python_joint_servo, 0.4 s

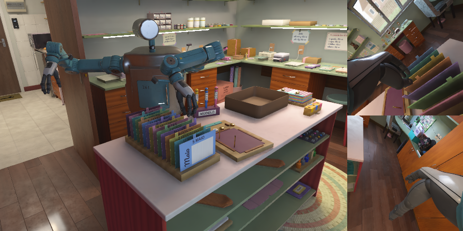R joints -37 83 80 114 87 -84 16, 432 -477 1049, 0 0 -100, 100 0 0, 96, tips 15 -12 123, 21 106 124, 4 106 125. L joints 127 28 -113 84 69 -90 101, 648 249 1011, 8 9 -99, -66 -74 -12, 13, tips 15 -33 124, 21 -60 125, 4 -61 125. Torso joints 215. Base. Camera 1585 318 1385, -92 -12 -38, -12 99 -3
right.servo_j([-0.639, 1.445, 1.388, 1.981, 1.519, -1.473, 0.287])
right.gripper.move(0.096)
right.move_thumb(0.015, -0.012, 0.123)
right.move_index(0.021, 0.106, 0.124)
right.move_middle(0.004, 0.106, 0.125)
left.servo_j([2.211, 0.492, -1.967, 1.470, 1.206, -1.579, 1.769])
left.gripper.move(0.013)
left.move_thumb(0.015, -0.033, 0.124)
left.move_index(0.021, -0.060, 0.125)
left.move_middle(0.004, -0.061, 0.125)
torso.move(0.215)
base.move(0.000, 0.000, 0.000)

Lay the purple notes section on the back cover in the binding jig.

right.servo_j([-0.639, 1.446, 1.389, 1.982, 1.518, -1.475, 0.288])
left.servo_j([2.211, 0.495, -1.966, 1.473, 1.205, -1.577, 1.770])
left.gripper.move(0.014)
left.move_index(0.021, -0.061, 0.126)
base.move(0.006, -0.003, -0.049)
